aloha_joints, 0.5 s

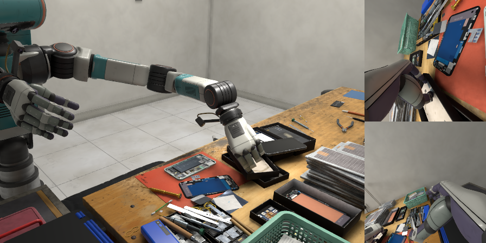R joints 69 28 -43 135 21 -88 116, 558 10 251, 46 77 -44, 88 -47 10, 93, tips 15 -10 122, 21 103 119, 4 105 123, -13 105 119, -28 101 98. L joints 80 55 -61 72 70 -53 -36, 729 416 34, 27 38 -88, -76 64 4, 10, tips 15 -27 122, 15 -68 123, 6 -36 87, -9 -31 79, -19 -33 70. Torso joints 207. Camera 1151 -225 474, -68 63 -38, 67 74 1
[1.398, 0.967, -1.071, 1.262, 1.221, -0.921, -0.622, 0.10, 0.015, -0.027, 0.122, 0.015, -0.068, 0.123, 0.006, -0.036, 0.087, -0.009, -0.031, 0.079, -0.019, -0.033, 0.070, 1.202, 0.487, -0.755, 2.348, 0.358, -1.542, 2.023, 1.00, 0.015, -0.010, 0.122, 0.021, 0.103, 0.119, 0.004, 0.105, 0.123, -0.013, 0.105, 0.119, -0.028, 0.101, 0.098, 0.207]

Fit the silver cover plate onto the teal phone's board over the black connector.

[1.393, 0.965, -1.071, 1.256, 1.222, -0.915, -0.626, 0.04, 0.015, -0.031, 0.122, 0.016, -0.062, 0.122, 0.006, -0.036, 0.087, -0.009, -0.031, 0.078, -0.018, -0.033, 0.071, 1.203, 0.487, -0.755, 2.347, 0.358, -1.542, 2.022, 1.00, 0.015, -0.010, 0.122, 0.021, 0.103, 0.119, 0.004, 0.105, 0.123, -0.013, 0.105, 0.119, -0.028, 0.101, 0.098, 0.207]
